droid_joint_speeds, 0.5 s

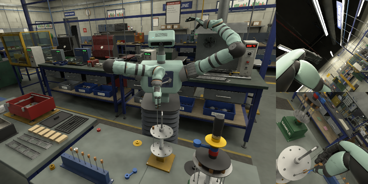R joints 108 39 -79 121 106 -109 141, 392 6 376, 0 -1 -100, 100 -1 0, 5, tips 13 30 105, 20 46 105, 5 51 106. L joints 117 71 27 120 152 -54 76, -153 209 791, -38 -78 -50, 25 43 -87, 81, tips 13 10 103, 18 -89 104, 3 -90 105. Torso joints 315. Base. Camera 1212 62 812, -90 -19 -39, -19 98 -4

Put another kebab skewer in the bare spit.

[-0.32, -0.15, -0.18, 0.04, -0.46, 0.04, 0.14, 1.00, 0.000, 0.000, 0.000, 0.000, 0.000, 0.000, 0.000, 0.000, 0.000, 0.02, 0.00, -0.01, -0.01, 0.00, 0.00, 0.00, 0.00, 0.000, 0.000, 0.000, 0.000, 0.000, 0.000, 0.000, 0.000, 0.000, -0.003, 0.000, 0.000, 0.000]
